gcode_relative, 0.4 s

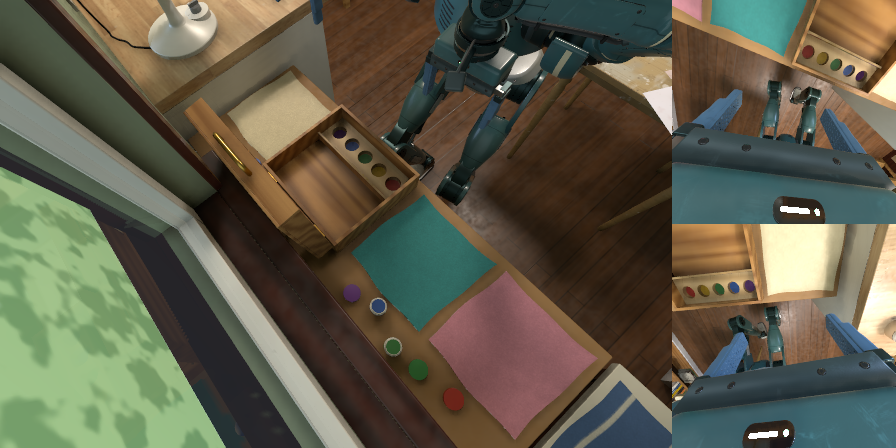R 387 -283 334, 0 0 -100, 0 -100 0, 110. L 396 129 330, 0 0 -100, 0 -100 0, 110. Base. Camera 806 280 829, -19 -30 -93, -67 73 -10

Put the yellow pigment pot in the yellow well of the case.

M100 (base) 95.7 38.2 -6.0
